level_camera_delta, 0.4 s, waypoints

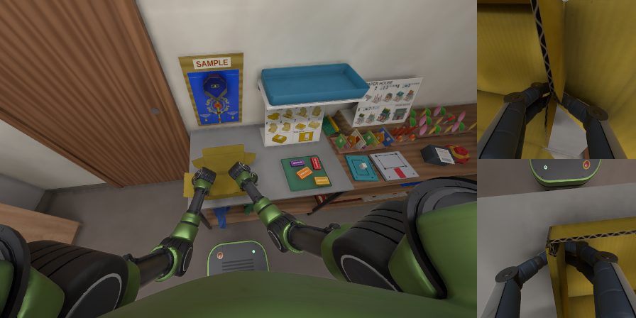R 58 922 383, -4 100 0, -99 -4 -13, 13, tips 0 -12 142, 12 18 146, -12 18 146. L -195 915 411, 13 94 32, -98 17 -8, 0, tips 0 3 142, 12 -10 147, -12 -10 146. Base. Head -6 57. Camera 1725, 0 84 54, 100 0 0

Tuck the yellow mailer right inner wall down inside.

R499503500500500500488t500520489i500477489m500481491 L500505498499500500500t500475484i500525487m500524488 B500500500 E501500
